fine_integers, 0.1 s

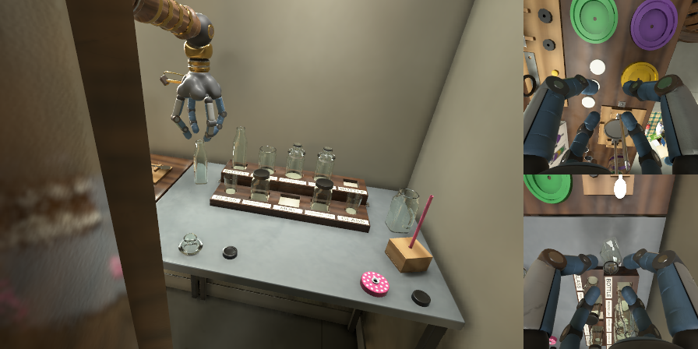R 738 35 180, -1 0 -100, 62 -78 0, 61, tips 0 -40 179, 40 0 179, 0 40 179, -40 0 179. L 574 355 167, 0 0 -100, -71 -71 0, 59, tips 0 39 179, 40 0 179, 0 -39 179, -39 0 179. Base. Camera -99 -190 493, 88 3 -47, 7 -99 7
73815,3478,17981,29656,10319,-125,6106,0,-4040,17899,4008,-17,17916,-29,4025,17950,-3997,48,17904,57444,35477,16693,29013,-12050,-35,5892,0,3920,17852,3958,-1,17887,-1,-3932,17886,-3933,2,17885,0,0,0

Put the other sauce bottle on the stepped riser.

73735,3522,17459,29700,10327,-37,6146,0,-4074,17903,4019,-25,17911,-29,4014,17955,-3978,48,17903,57448,35469,16685,29009,-12049,-31,5893,0,3942,17861,3994,-1,17899,-1,-3966,17898,-3968,2,17897,6,-2,0
